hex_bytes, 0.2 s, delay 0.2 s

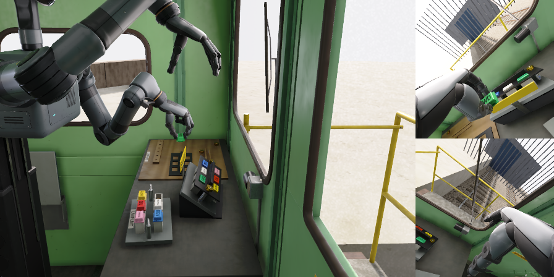R -37 121 947, 0 100 0, 100 0 -6, 96, tips 17 -13 122, 29 106 123, 6 107 125, -18 107 121. L -95 393 1236, 10 99 11, -99 11 -5, 17, tips 17 -30 123, 25 -63 125, 6 -63 124, -13 -42 57. Base. Camera 639, 0 31 95, 100 -1 0

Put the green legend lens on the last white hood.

8008008008008008000008008008008008008008008008008008008009AF93693B7DF7FC7ADF9A800800800800800800800800800800800800800800800
